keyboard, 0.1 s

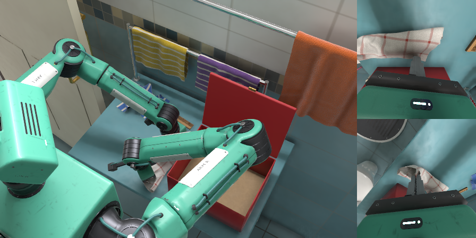R -128 1263 654, 11 98 17, -42 -11 90, 2. L -28 1298 752, 14 99 -10, 66 -1 75, 0. Base. Camera 1328, -1 82 57, 100 1 0

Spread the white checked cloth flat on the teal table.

R> d1 w1 z2 L> r2
